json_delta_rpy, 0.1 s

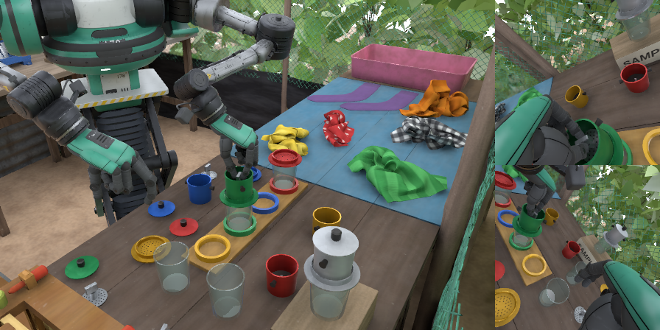R 562 -84 223, 0 0 -100, 51 86 0, 81, tips 15 -1 125, 24 95 126, 6 96 126, -10 40 66, -21 39 59. L 499 176 162, 1 -1 -100, -61 -79 0, 0, tips 15 -36 124, 16 -55 126, 7 -43 74, -10 -40 65, -22 -39 59. Base. Camera 1230 -140 649, -78 36 -51, 42 91 -1

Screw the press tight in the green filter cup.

{}
